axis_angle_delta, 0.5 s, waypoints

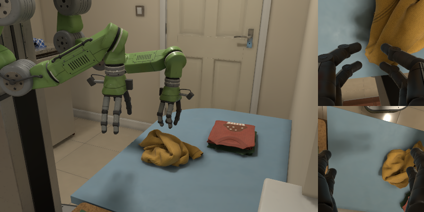R 359 -147 200, 0 0 -100, 0 100 0, 126, tips 18 -74 147, 18 74 147, -18 74 147, -18 -74 147. L 492 83 96, -5 -11 -99, -29 -95 12, 31, tips 18 23 146, 18 -24 146, -18 -24 146, -18 24 146. Base. Camera 639 -957 574, -17 92 -36, 98 18 0

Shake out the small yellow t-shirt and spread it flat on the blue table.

right position: 0.1 0.0 0.0
left position: 2.4 -0.1 -2.4; rotation: -0.89 0.32 -0.31 19.9; gripper: 0.8; thumb: 0.0 -0.8 -0.3; index: 0.0 1.0 -0.3; middle: 0.0 1.0 -0.3; ring: 0.0 -1.0 -0.3
